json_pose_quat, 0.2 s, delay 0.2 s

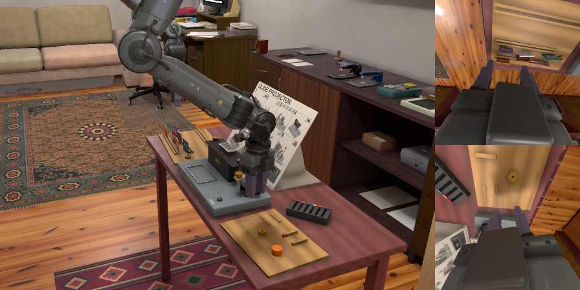R 145 -314 117, -1 1 -100, -98 -18 0, 33. L 267 398 171, 0 0 -100, -27 -96 0, 59. Base. Camera -540 -1175 718, 50 77 -39, 84 -54 1
{"right": {"position": [0.145, -0.314, 0.117], "rotation": [0.000, -0.768, 0.640, 0.004], "gripper": 0.033}, "left": {"position": [0.267, 0.398, 0.171], "rotation": [0.001, 0.991, -0.137, -0.001], "gripper": 0.059}, "base": [0.000, 0.000, 0.000]}

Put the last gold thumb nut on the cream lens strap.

{"right": {"position": [0.133, -0.355, 0.082], "rotation": [0.002, -0.823, 0.568, 0.002]}}
